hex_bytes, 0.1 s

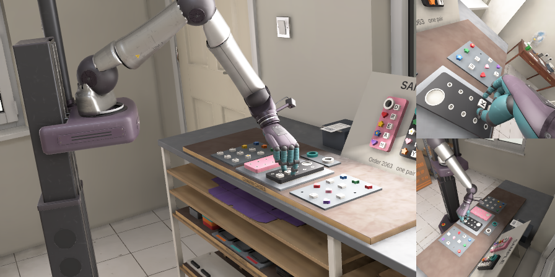R 175 581 1541, 0 100 0, 49 0 -87, 15, tips 16 26 125, 15 67 126, 7 43 65, -10 42 59, -22 40 54. Base. Camera 639, -3 29 96, 99 10 0

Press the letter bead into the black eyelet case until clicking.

800800800800800800DF08008008008008008007FA7F98228007F881980A7E8814800800800
